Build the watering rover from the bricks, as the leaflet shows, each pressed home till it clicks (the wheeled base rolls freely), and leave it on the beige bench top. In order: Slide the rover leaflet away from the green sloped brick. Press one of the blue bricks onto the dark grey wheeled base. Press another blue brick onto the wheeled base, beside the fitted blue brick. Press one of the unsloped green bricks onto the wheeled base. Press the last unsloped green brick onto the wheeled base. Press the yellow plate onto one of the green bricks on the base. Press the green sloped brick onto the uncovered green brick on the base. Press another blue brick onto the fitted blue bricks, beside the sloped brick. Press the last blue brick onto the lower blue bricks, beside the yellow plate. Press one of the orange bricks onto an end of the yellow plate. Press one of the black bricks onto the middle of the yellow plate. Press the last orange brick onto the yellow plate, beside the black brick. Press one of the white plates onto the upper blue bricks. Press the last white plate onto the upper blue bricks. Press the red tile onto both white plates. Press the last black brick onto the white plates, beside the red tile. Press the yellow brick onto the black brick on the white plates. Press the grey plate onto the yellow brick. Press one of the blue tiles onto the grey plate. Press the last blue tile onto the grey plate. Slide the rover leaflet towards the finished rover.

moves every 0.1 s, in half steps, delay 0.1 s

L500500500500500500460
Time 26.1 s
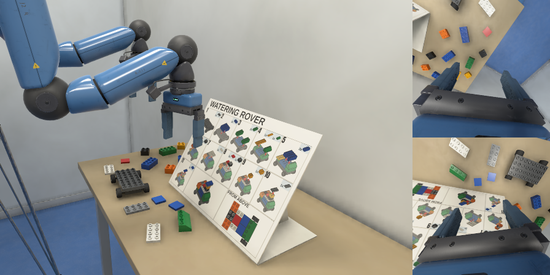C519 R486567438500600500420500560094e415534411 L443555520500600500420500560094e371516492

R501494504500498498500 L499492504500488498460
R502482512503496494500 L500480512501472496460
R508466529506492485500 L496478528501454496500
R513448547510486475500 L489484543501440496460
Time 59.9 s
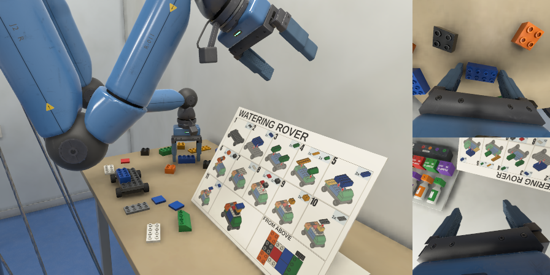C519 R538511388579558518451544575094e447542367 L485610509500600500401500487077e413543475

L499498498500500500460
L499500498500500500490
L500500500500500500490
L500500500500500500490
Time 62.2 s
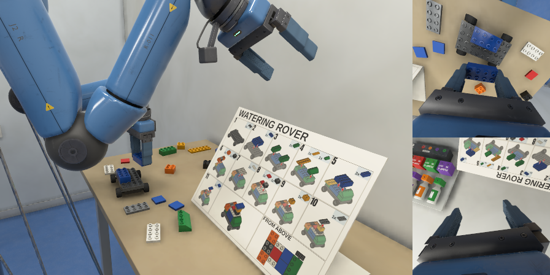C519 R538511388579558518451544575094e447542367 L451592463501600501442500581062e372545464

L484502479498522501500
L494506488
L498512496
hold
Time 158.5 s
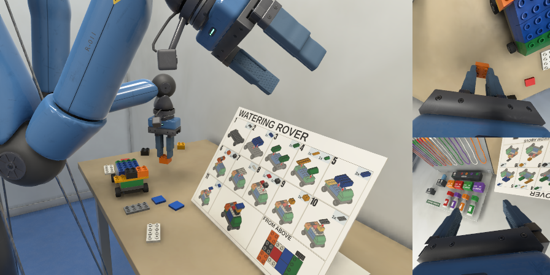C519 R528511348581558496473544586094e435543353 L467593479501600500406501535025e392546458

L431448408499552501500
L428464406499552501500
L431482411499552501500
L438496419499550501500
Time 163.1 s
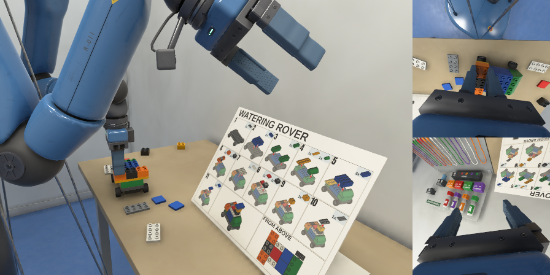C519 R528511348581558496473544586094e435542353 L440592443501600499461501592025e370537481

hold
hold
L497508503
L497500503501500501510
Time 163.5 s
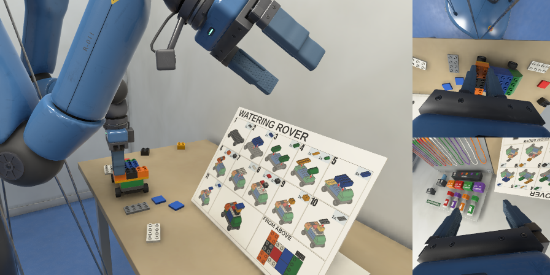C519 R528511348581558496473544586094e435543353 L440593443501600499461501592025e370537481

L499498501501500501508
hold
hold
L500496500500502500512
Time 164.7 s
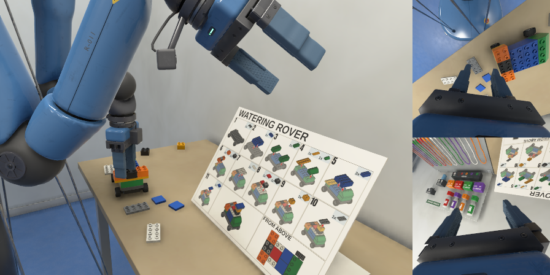C519 R528511348581558496473544586094e435543353 L450588429500600500526500596047e384543477

L558500419500568500500
L557498420500568500500
L551498428500568500500
L543502438499568499500
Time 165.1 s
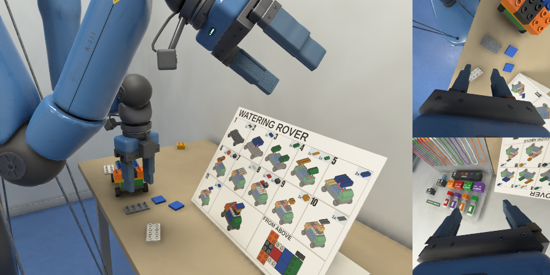C519 R528511348581558496473544586094e435543353 L463587411500600501572500570047e402547464

L536516450497568500500
L527532461500566500500
L518544472500552500500
L511548482499536499500
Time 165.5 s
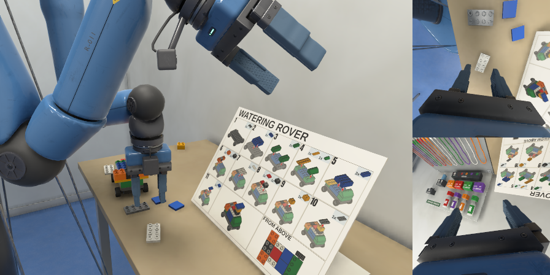C519 R528511348581558496473544586094e435543353 L470593401500600500596500526047e412546456

L506536492499520499500
L503522497
hold
hold
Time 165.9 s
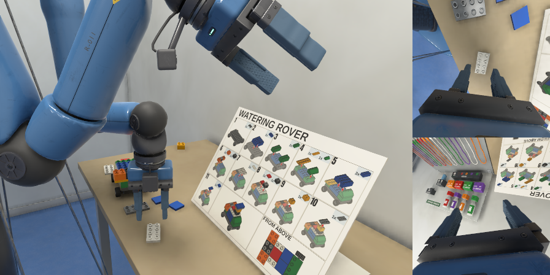C519 R528511348581558496473544586094e435543353 L471600399500600500599500514047e413546454

hold
L501530501
L503558503
L501548504
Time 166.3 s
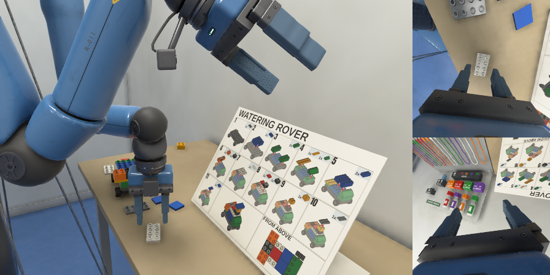C519 R528511348581558496473544586094e435543353 L471605399500600500599500514047e413546454

L501524501
L500510500
hold
hold
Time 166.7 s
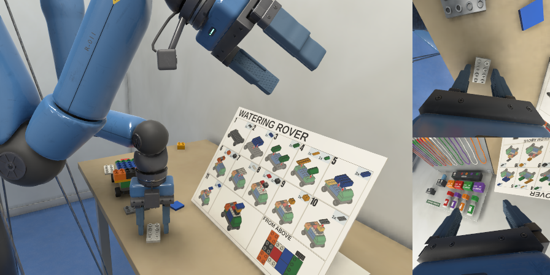C519 R528511348581558496473544586094e435543353 L472610400500600500599500514047e413546454

L500500500500500500460
L500500500500500500460
L500498500500500500460
hold
L499500501500500500460
hold
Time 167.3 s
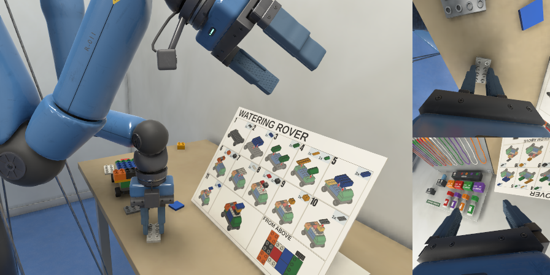C519 R528511348581558496473544586094e435543353 L472610400500600500599500514025e413546454

L500500500
hold
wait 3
L497486503
L495470510500498500500
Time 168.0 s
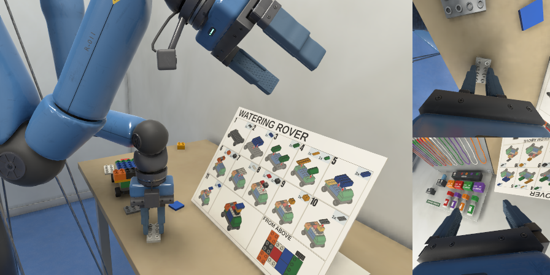C519 R528511348581558496473544586094e435543353 L472609400500600500599500514025e413546454

L491450525500496500500
L481432545501494501500
L472426567501492501500
L463430586500490500500
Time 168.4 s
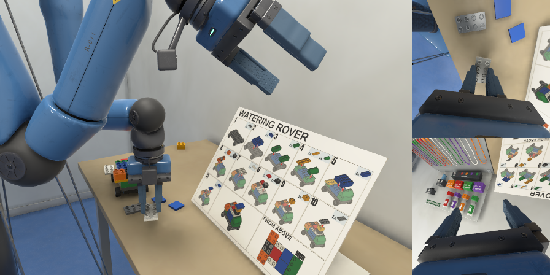C519 R528511348581558496473544586094e435543353 L469597407500600500598500518025e410547458

L458446599500488500500
L455464607501486501500
L455480610501486501500
L454492609501486501500
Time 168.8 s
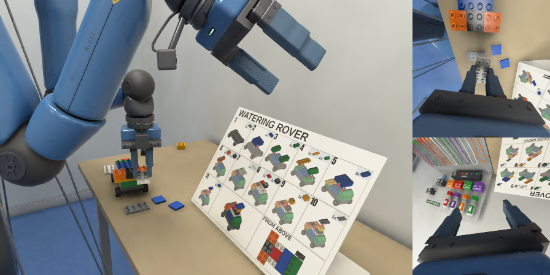C519 R528511348581558496473544586094e435543353 L459586429500600499596500527025e395546469

L457500600503488500500
L463502589503488500500
L469500575503490500500
L475500559503492500500
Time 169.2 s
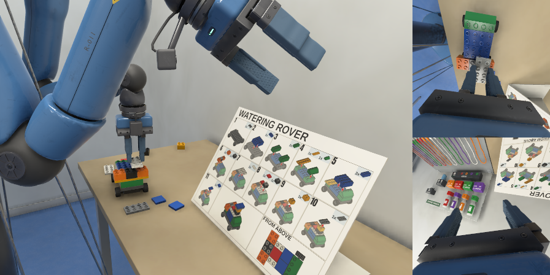C519 R528511348581558496473544586094e435543353 L451586450500600499593501536025e376541470

L483502540
L491504525500498500500
L495508513500498500500
L498512504
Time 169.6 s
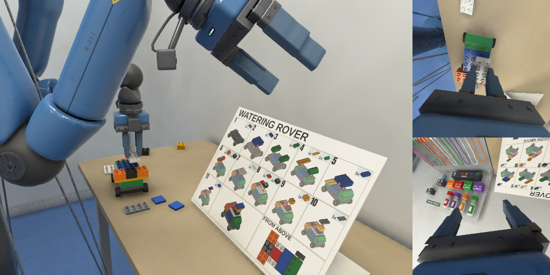C519 R528511348581558496473544586094e435543353 L447586458500600500592500539025e369539465

hold
hold
hold
L497504506
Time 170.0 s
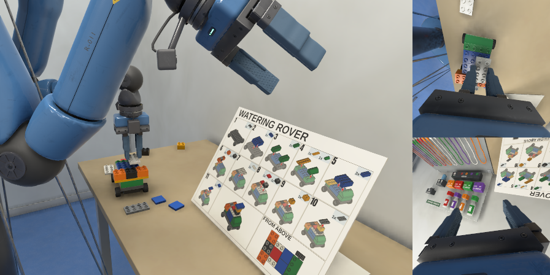C519 R528511348581558496473544586094e435543353 L447588458500600500592500539025e368539465

L495510510
L497514506
L499514501
L500510500
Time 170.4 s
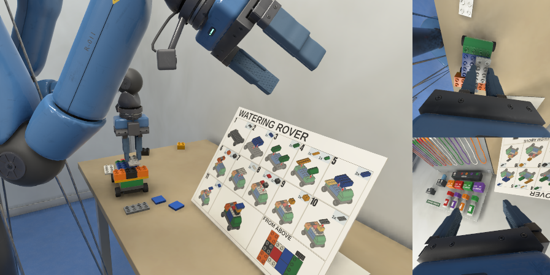C519 R528511348581558496473544586094e435543353 L447590459500600500592500539025e367538464

hold
L501504499
hold
L500504500
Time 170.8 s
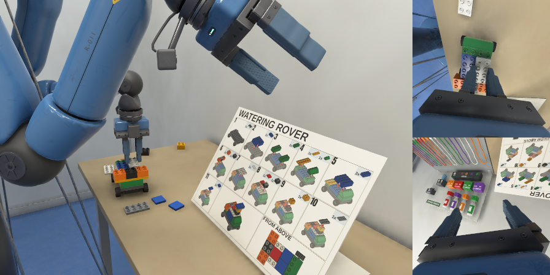C519 R528511348581558496473544586094e435543353 L447591459500600500592500539025e367538464

hold
hold
L499500501
L500498500
L500496497499500499500
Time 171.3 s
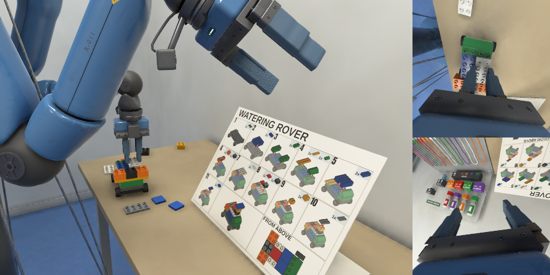C519 R528511348581558496473544586094e435543353 L447591459500600500592500539025e367538464

hold
L499500499
L500502500
L500504500
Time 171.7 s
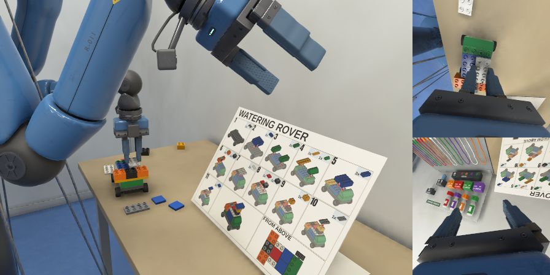C519 R528511348581558496473544586094e435543353 L447591459501600499592500539025e367538464

L501504499
hold
hold
hold
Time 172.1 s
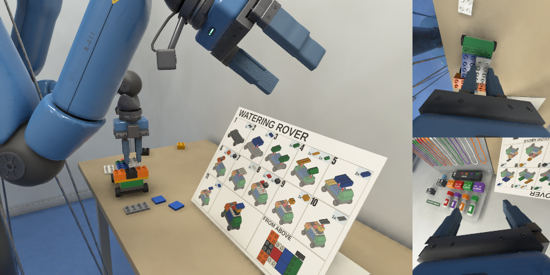C519 R528511348581558496473544586094e435543353 L447591459501600500592499539025e367538465

L501500501
L501498501
L500496500
L500498500
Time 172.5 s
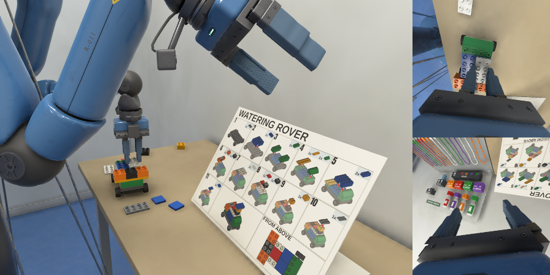C519 R528511348581558496473544586094e435543353 L447591459501600499592500539025e367538464

hold
L500502500
L500504500
hold
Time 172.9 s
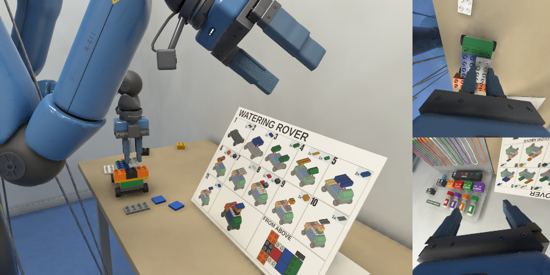C519 R528511348581558496473544586094e435543353 L447591459501600499592500539025e367538464

L500502500
hold
hold
hold
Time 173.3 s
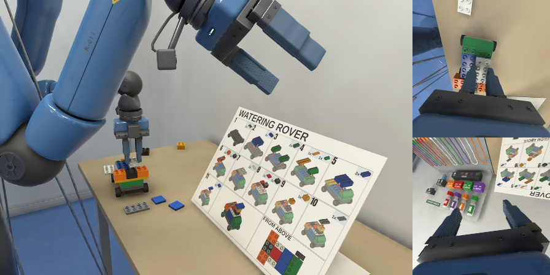C519 R528511348581558496473544586094e435543353 L447591459501600499592500539025e367538464

L500508500
L500514500
L500518500
L500522503
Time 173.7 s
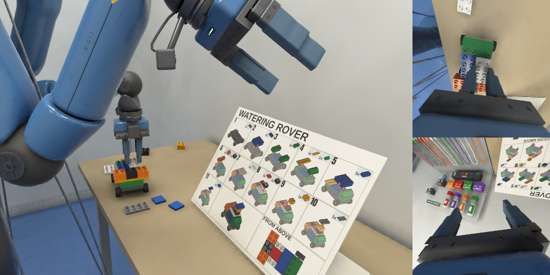C519 R528511348581558496473544586094e435542353 L447592459501600499592499539025e367538464

L500524503
L499522501
hold
hold
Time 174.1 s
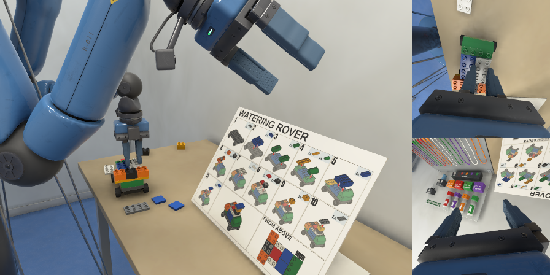C519 R528511348581558496473544586094e435542353 L447593459501600499592499539025e367538464

hold
L500510503
L498500504501502501510
L499498501501502501508
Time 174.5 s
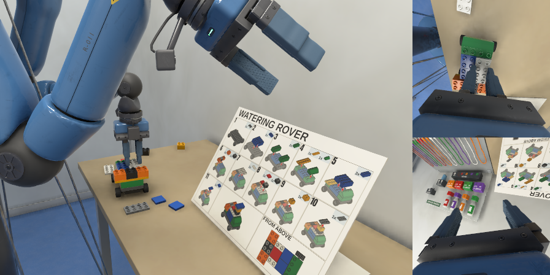C519 R528511348581558496473544586094e435543353 L447593459501600500592499539025e367538464

L500498500500500500500
hold
hold
hold
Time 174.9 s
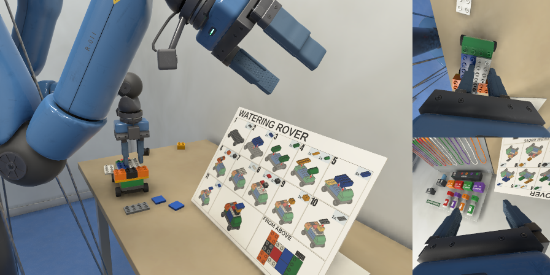C519 R528511348581558496473544586094e435543353 L447592459501600500592499539033e367538464

L500498500500500500514
L504492502
L508482503500498500500
L515470505500496500500
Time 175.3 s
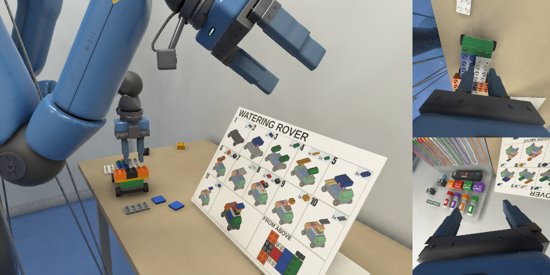C519 R528511348581558496473544586094e435543353 L448591459501600500592499539033e367538464

L527460508500494500500
L545450510500492497500
L565444514500492492500
L597440519499490479500
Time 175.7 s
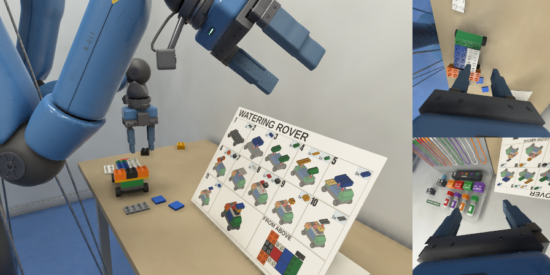C519 R528511348581558496473544586094e435543353 L455581461503600500590497543047e375541462

L627436524500486467500
L635428525501486463500
L631422523501490463500
L619418523501492463500
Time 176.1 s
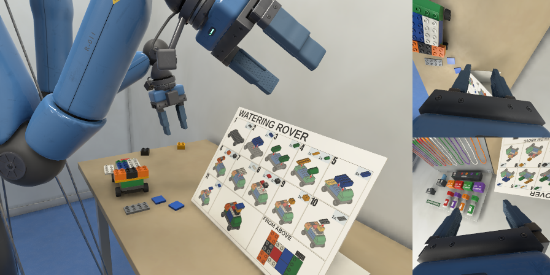C519 R528511348581558496473544586094e435543353 L483566466527596501582477552047e394546461

L610414521501492463500
L597408519501492463500
L586406516501494463500
L573402511501498463500
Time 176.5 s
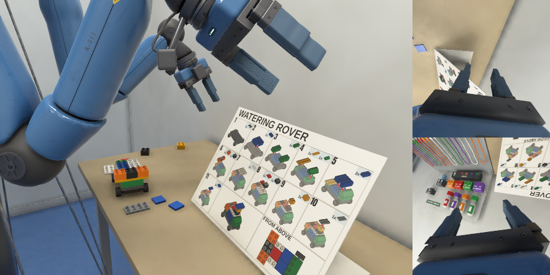C519 R528511348581558496473544586094e435543353 L506546471552585504570455556047e412546462

L562400508503498465500
L549406506504498466500
L541414503502500470500
L532426503502500476500
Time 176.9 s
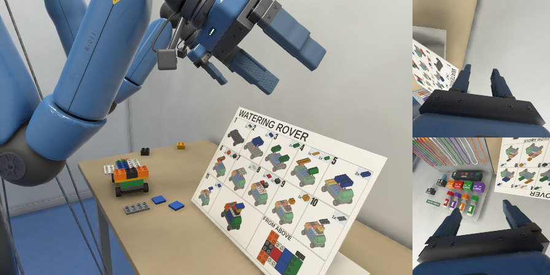C519 R528511348581558496473544586094e435543353 L519525472572569507555438556047e424545464

L525438504502500482500
L518456502500500486500
L511470500500500489500
L503484500
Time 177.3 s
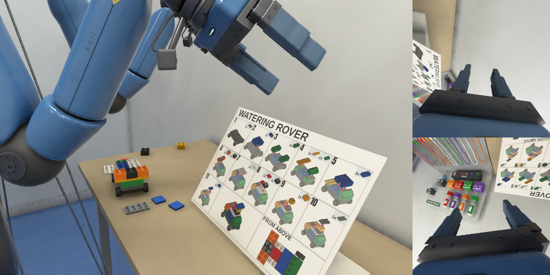C519 R528511348581558496473544586094e435543353 L525513473580559507546430555047e431543464

L500494500
hold
hold
B499500501
B496501510
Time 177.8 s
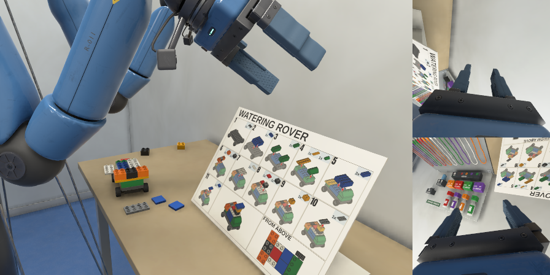C519 R528511348581558496473544586094e435543353 L525511473581558507545430555047e432543464

B491503527
B485504544
B481505555
B479506559
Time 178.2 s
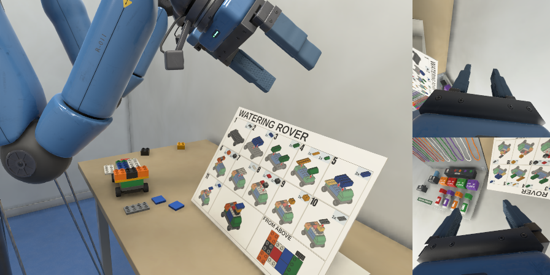C519 R530512360581558503466543584094e436543358 L517512484580558514541430558047e424543469

B480506556
B484505547
B489503533
B496501514
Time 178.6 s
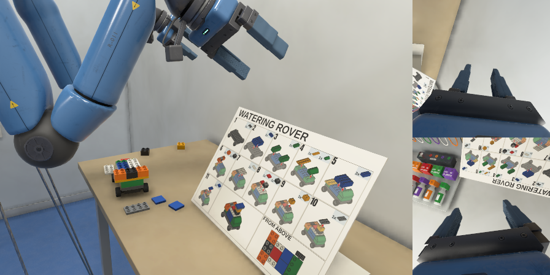C519 R525510388580558516453544577094e434543369 L491511508577558527530430564047e404543476

L507502496
hold
hold
hold
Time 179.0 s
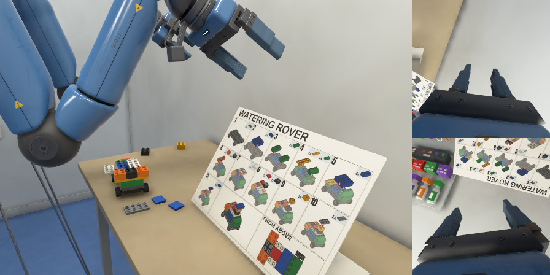C519 R526511391579558518451544576094e434543370 L489511510576558529529430565047e401543477

hold
hold
hold
hold
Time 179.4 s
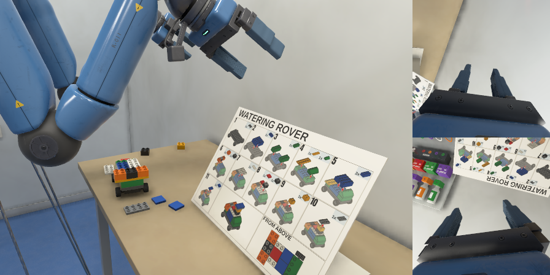C519 R525511391580558518451544575094e434543370 L488511510576558529529430565047e401543477

hold
L469566489495502521500
L435628475491504539500
L418642468489506544500
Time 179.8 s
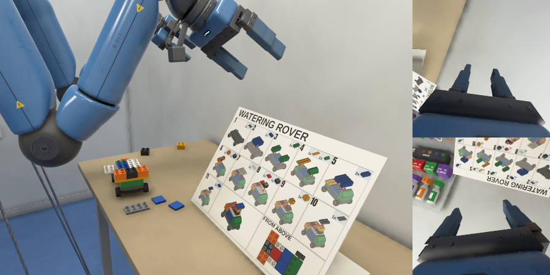C519 R526511391579558518451544575094e434543370 L486517509573563527534433566047e398544475

L413630466492510545500
L412608465496514540500
L411588463498520535500
L408578462500522534500
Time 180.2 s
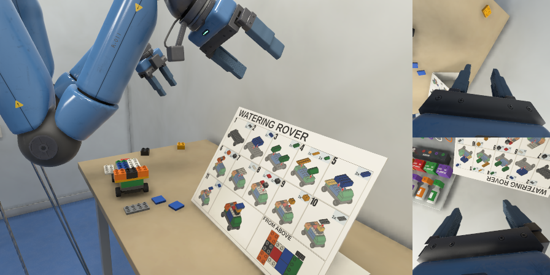C519 R525511391579558518451544575094e434543370 L467546502550584519558451566047e380547468

L404574462498522535500
L396572460496524536500
L393568459495524534500
L398564460493522535500
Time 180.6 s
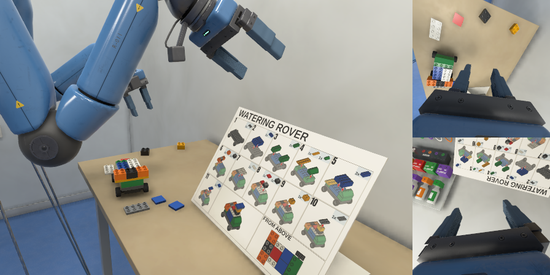C519 R525511391579558518451544575094e434543370 L446563493529595510579470554047e363546462

L406560463492520533500
L418554468492516529500
L435550475491512522500
L459548485494508514500
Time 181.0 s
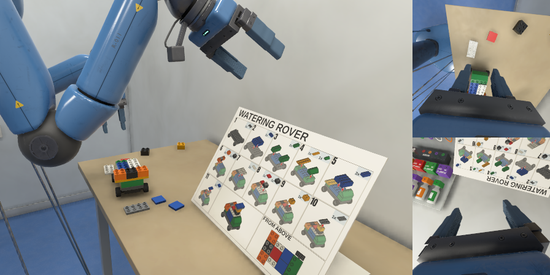C519 R525511391579558518451544575094e434543370 L425577485506600503591494541047e349542457

L480546492498506505500
L494546497500504500500
L497544499
L500538500
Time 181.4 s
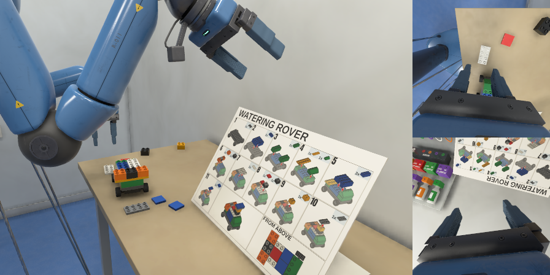C519 R525511391579558518451544575094e434543370 L419587482500600500593500537047e344540456

L500534500
L500532500500502500500
L500528500
L500520500
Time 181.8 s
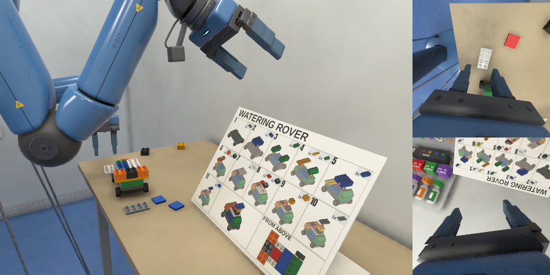C519 R525511391579558518451544575094e434543370 L419596482500600500593500536047e344540455

L500514500
L500512500
L500508500
hold
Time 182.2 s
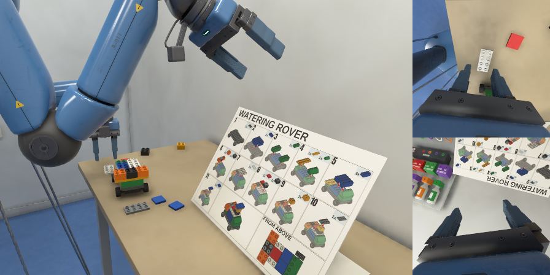C519 R525511391579558518451544575094e434543370 L419600482500600500593500536047e344540455

hold
hold
L500510509
L501522515502500499500
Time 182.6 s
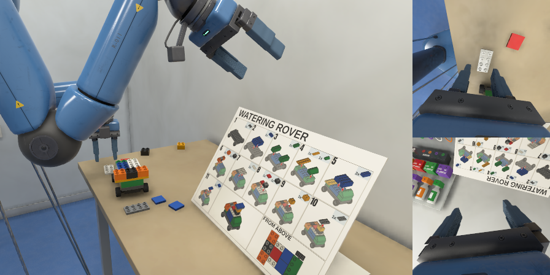C519 R525511391579558518451544575094e434543370 L419600483500600500593500536047e344540455

L503532514
L503538510
L503532505
L501520502
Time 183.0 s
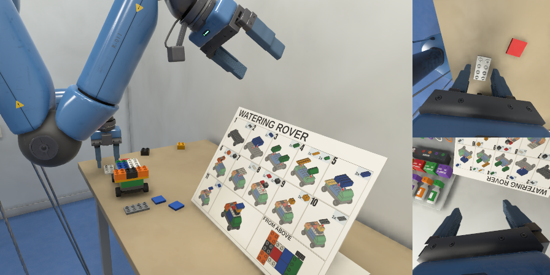C519 R525511391579558518451544575094e434543370 L419608485500600500593500536047e346540454

L500508500
hold
hold
L499500498500500500460
L499500498500500500460
